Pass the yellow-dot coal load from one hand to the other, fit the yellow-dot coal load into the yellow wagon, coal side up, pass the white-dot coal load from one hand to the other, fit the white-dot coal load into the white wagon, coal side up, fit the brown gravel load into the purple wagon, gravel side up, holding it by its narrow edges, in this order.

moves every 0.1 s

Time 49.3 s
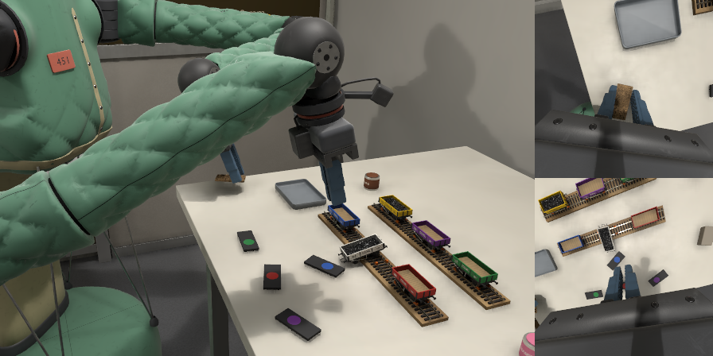C524 R527585414523597506527500404007e408582367 L487611494533594497490500400026e519556611

L533472481501509501500
L543475475500513502500e501482497
L549479471500515502500
L552482469500516501500
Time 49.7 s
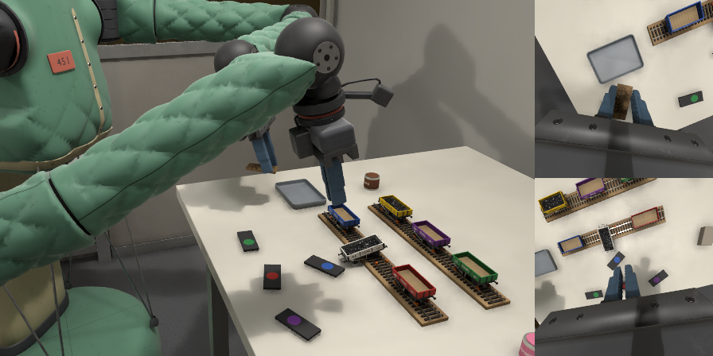C524 R527585414523597506527500404007e408582367 L506602483529595492472501404026e519548610

L552486468500517501500
R499498501 L554489468500517501500e500497484
Re503504503 L552492469499517500500e500499481
L553493468499517500500e500502477
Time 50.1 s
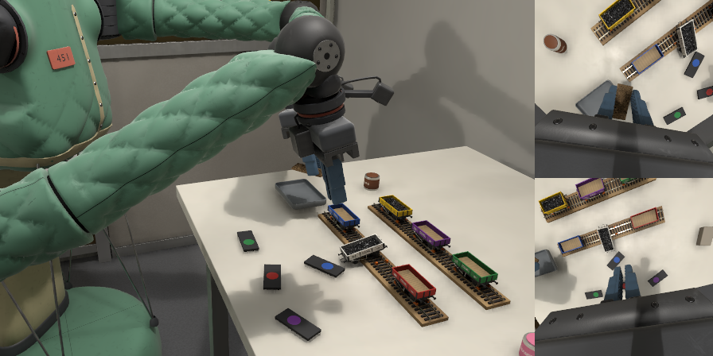C524 R527585414523597506527500404007e407581367 L528598470525596486450501414026e520545605

L553497468499517500500e500507473
Re504500502 L554495467499517500500e500504469
L553498468499518499500e498506465
Re501497502 L553497468498518499500e498507462
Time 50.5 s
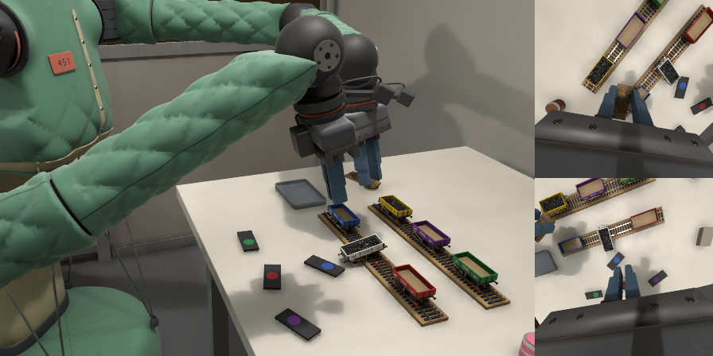C524 R527585414523597506527500404007e408582367 L551597456520596480429500429026e519545594

L551502469498518498500e495514459
L552501469498518498500e493510454
L549505470498517498500e491513449
L544505473498516498500e489513449
